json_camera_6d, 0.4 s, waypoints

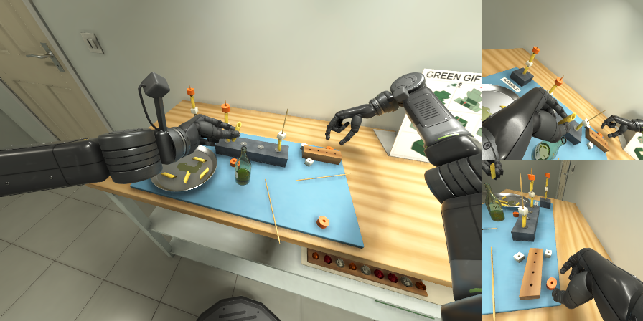R 342 -79 583, -26 86 44, -77 -46 45, 20, tips 15 23 125, 16 71 126, 7 44 74, -10 41 66, -22 39 60. L -20 -73 400, 89 5 45, 35 57 -74, 1, tips 15 -35 124, 16 -58 126, 7 -44 72, -10 -40 64, -22 -39 59. Base. Head -8 35. Camera 407, 2 -71 -70
{"right": {"position": [0.342, -0.079, 0.583], "rotation": [-0.587, 0.222, -0.779, -0.767, -0.461, 0.446], "gripper": 0.020, "thumb": [0.015, 0.023, 0.125], "index": [0.016, 0.071, 0.126], "middle": [0.007, 0.044, 0.074], "ring": [-0.010, 0.041, 0.066], "little": [-0.022, 0.039, 0.060]}, "left": {"position": [-0.020, -0.073, 0.400], "rotation": [0.293, -0.818, -0.495, 0.347, 0.573, -0.742], "gripper": 0.001, "thumb": [0.015, -0.035, 0.124], "index": [0.016, -0.058, 0.126], "middle": [0.007, -0.044, 0.072], "ring": [-0.010, -0.040, 0.064], "little": [-0.022, -0.039, 0.059]}, "base": [0.000, 0.000, 0.000], "head": [-0.138, 0.611]}

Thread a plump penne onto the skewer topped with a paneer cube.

{"right": {"position": [0.343, -0.080, 0.583], "rotation": [-0.587, 0.222, -0.779, -0.767, -0.462, 0.446], "gripper": 0.020, "thumb": [0.015, 0.023, 0.125], "index": [0.016, 0.071, 0.126], "middle": [0.007, 0.044, 0.074], "ring": [-0.010, 0.041, 0.065], "little": [-0.021, 0.039, 0.059]}, "left": {"position": [0.064, -0.117, 0.392], "rotation": [0.169, -0.771, -0.614, 0.091, 0.633, -0.769], "gripper": 0.000, "thumb": [0.015, -0.037, 0.124], "index": [0.016, -0.055, 0.125], "middle": [0.007, -0.044, 0.072], "ring": [-0.010, -0.040, 0.064], "little": [-0.021, -0.039, 0.059]}, "base": [0.000, 0.000, 0.000], "head": [-0.138, 0.611]}
